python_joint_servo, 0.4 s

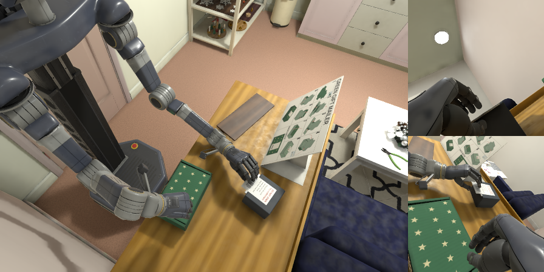R joints 6 39 2 84 29 -99 -35, 558 -167 137, -7 8 -99, 78 63 0, 4, tips 15 37 124, 21 56 125, 4 57 125, -12 57 122, -28 59 109. L joints -3 36 0 32 -36 42 34, 731 61 79, 81 -42 -41, -36 19 -91, 20, tips 15 -29 125, 21 -65 126, 4 -65 126, -12 -66 122, -27 -67 109. Torso joints 566. Base. Camera 721 -342 933, -23 49 -84, 88 48 3
right.servo_j([0.110, 0.686, 0.039, 1.467, 0.503, -1.724, -0.604])
right.gripper.move(0.004)
right.move_thumb(0.015, 0.037, 0.124)
right.move_index(0.021, 0.056, 0.125)
right.move_middle(0.004, 0.057, 0.125)
right.move_ring(-0.012, 0.057, 0.122)
right.move_little(-0.028, 0.059, 0.109)
left.servo_j([-0.060, 0.635, -0.003, 0.561, -0.636, 0.731, 0.601])
left.gripper.move(0.020)
left.move_thumb(0.015, -0.029, 0.125)
left.move_index(0.021, -0.065, 0.126)
left.move_middle(0.004, -0.065, 0.126)
left.move_ring(-0.012, -0.066, 0.122)
left.move_little(-0.027, -0.067, 0.109)
torso.move(0.566)
base.move(0.000, 0.000, 0.000)

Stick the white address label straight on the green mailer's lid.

right.gripper.move(0.005)
right.move_ring(-0.012, 0.058, 0.122)
left.servo_j([-0.059, 0.635, -0.004, 0.561, -0.637, 0.729, 0.602])
left.gripper.move(0.008)
left.move_thumb(0.015, -0.035, 0.125)
left.move_index(0.021, -0.057, 0.125)
left.move_middle(0.004, -0.060, 0.125)
left.move_ring(-0.012, -0.060, 0.122)
left.move_little(-0.027, -0.062, 0.109)
